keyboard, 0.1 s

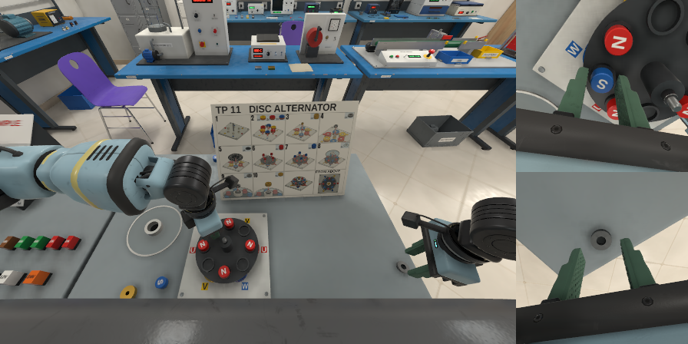R 379 469 108, 0 100 0, 38 0 92, 42. L -123 459 189, 0 100 0, 50 0 -87, 32. Base. Head 0 50. Camera 517, 0 77 64, 100 0 0

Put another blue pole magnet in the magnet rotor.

L> a1 r13 w5 e1 z7
